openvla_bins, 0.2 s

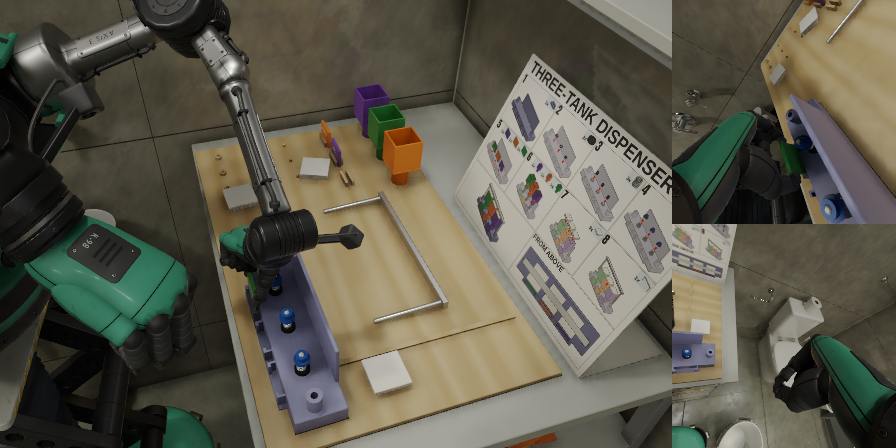R -144 101 491, -1 73 68, 95 21 -22, 0, tips 15 37 123, 17 49 125, 7 44 68, -10 41 61, -22 40 55. L -126 90 877, -23 75 61, 32 66 -69, 29, tips 16 -17 124, 15 -77 125, 6 -45 62, -10 -43 56, -22 -42 50. Base. Camera 729, 0 -73 -68

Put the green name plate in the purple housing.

128 128 128 128 128 128 0 128 128 128 128 128 128 128 128 128 128 128 128 128 128 128 128 129 130 126 128 126 37 128 128 128 128 128 128 128 128 128 128 128 128 128 128 128 128 128 128
